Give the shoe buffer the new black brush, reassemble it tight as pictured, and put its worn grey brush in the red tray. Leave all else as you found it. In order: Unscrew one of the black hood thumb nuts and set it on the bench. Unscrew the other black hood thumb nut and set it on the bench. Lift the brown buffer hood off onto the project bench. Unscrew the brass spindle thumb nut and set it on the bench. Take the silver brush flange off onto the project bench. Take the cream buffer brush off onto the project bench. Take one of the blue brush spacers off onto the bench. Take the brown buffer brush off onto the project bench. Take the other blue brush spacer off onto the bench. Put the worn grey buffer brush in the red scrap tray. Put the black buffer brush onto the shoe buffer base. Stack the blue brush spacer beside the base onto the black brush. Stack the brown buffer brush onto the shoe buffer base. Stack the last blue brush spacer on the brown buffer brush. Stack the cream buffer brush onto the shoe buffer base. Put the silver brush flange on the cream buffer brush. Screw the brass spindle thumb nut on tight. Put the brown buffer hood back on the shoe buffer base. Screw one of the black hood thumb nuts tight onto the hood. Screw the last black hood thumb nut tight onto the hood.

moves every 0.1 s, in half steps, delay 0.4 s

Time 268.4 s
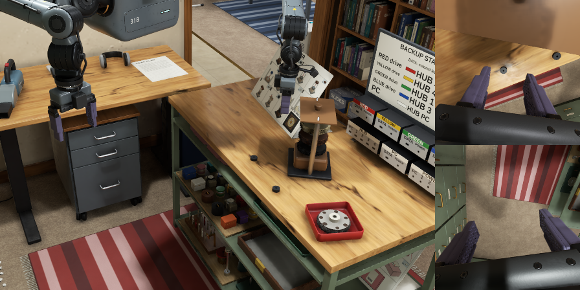C532 R415673539500600500566500575094e349583562 L566713652501600500488500401052e568607716

L466616505e485572470
L480612503e481568470
L490590501e482556476
L496564501e485540484
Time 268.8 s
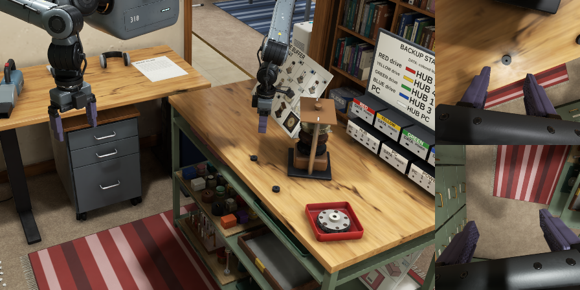C532 R415673539500600500566500575094e349583562 L549735653500600501489501401052e567620711

L502532500e493518493
hold
hold
L500500500
